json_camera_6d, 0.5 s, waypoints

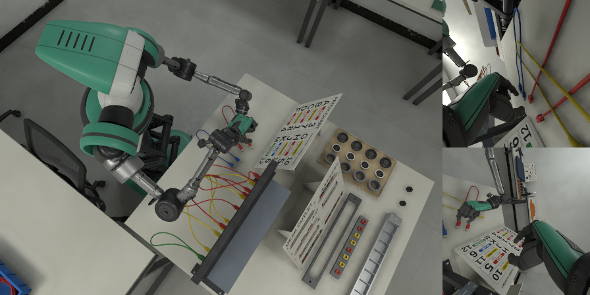R 108 -47 1057, 57 34 75, 9 -93 36, 16, tips 15 25 124, 15 69 126, 6 44 74, -10 40 66, -22 39 59. L 88 -30 1365, 37 89 28, 90 -42 15, 16, tips 15 -25 124, 15 -68 126, 6 -44 74, -10 -40 66, -21 -39 59. Base. Camera 1310, 0 -36 -93
{"right": {"position": [0.108, -0.047, 1.057], "rotation": [-0.816, 0.138, 0.562, 0.090, -0.929, 0.358], "gripper": 0.016, "thumb": [0.015, 0.025, 0.124], "index": [0.015, 0.069, 0.126], "middle": [0.006, 0.044, 0.074], "ring": [-0.010, 0.040, 0.066], "little": [-0.022, 0.039, 0.059]}, "left": {"position": [0.088, -0.030, 1.365], "rotation": [-0.250, -0.197, 0.948, 0.896, -0.418, 0.149], "gripper": 0.016, "thumb": [0.015, -0.025, 0.124], "index": [0.015, -0.068, 0.126], "middle": [0.006, -0.044, 0.074], "ring": [-0.010, -0.040, 0.066], "little": [-0.021, -0.039, 0.059]}, "base": [0.000, 0.000, 0.000]}

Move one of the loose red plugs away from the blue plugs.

{"right": {"position": [0.108, -0.047, 1.057], "rotation": [-0.816, 0.138, 0.562, 0.090, -0.929, 0.358], "gripper": 0.016, "thumb": [0.015, 0.025, 0.124], "index": [0.015, 0.069, 0.125], "middle": [0.006, 0.044, 0.075], "ring": [-0.010, 0.040, 0.066], "little": [-0.021, 0.039, 0.059]}, "left": {"position": [0.091, -0.010, 1.394], "rotation": [-0.231, -0.212, 0.950, 0.912, -0.387, 0.136], "gripper": 0.016, "thumb": [0.015, -0.026, 0.124], "index": [0.015, -0.068, 0.126], "middle": [0.006, -0.043, 0.075], "ring": [-0.010, -0.040, 0.066], "little": [-0.021, -0.040, 0.058]}, "base": [0.000, 0.000, 0.000]}
